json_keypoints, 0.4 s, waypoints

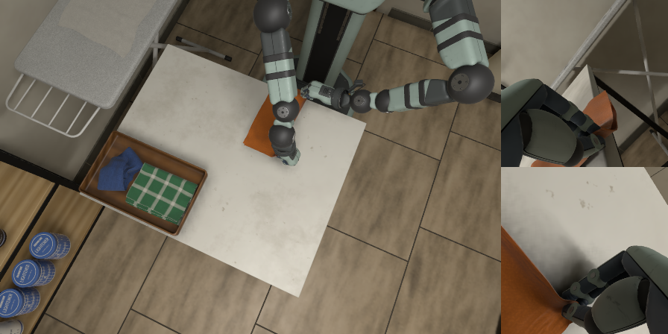R 546 26 15, -1 -45 -89, 1 89 -45, 0, tips 12 28 104, 20 37 104, 5 37 105, -9 36 46. L 317 23 19, -1 -46 -89, 1 89 -46, 0, tips 11 -30 104, 14 -42 105, 3 -40 104, -8 -36 47. Base. Camera 885 79 1065, -24 -11 -96, -41 91 -1
{"right": {"points": [547.2, 80.4, 121.7, 545.9, 17.1, 19.3, 546.0, 34.9, 10.2], "thumb": [12.3, 27.9, 103.6], "index": [20.5, 36.8, 103.7], "middle": [5.2, 37.0, 104.5], "ring": [-9.1, 36.2, 46.4]}, "left": {"points": [318.8, 78.5, 125.7, 317.4, 32.0, 14.6, 317.1, 14.3, 23.9], "thumb": [11.1, -30.2, 104.2], "index": [14.4, -42.1, 105.1], "middle": [3.2, -39.9, 104.3], "ring": [-8.1, -35.7, 47.3]}, "base": [0.0, 0.0, 0.000]}

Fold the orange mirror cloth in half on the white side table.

{"right": {"points": [546.5, 77.3, 122.2, 545.5, 14.5, 19.4, 545.6, 32.4, 10.4], "thumb": [15.1, 48.4, 95.7], "index": [15.5, 29.4, 100.5], "middle": [3.5, 28.0, 99.1], "ring": [-9.1, 36.2, 46.3]}, "left": {"points": [319.0, 74.7, 126.8, 317.4, 29.5, 15.2, 317.1, 11.7, 24.2], "thumb": [15.1, -52.0, 95.3], "index": [16.5, -30.7, 100.8], "middle": [4.3, -31.8, 99.6], "ring": [-8.1, -34.9, 48.0]}}
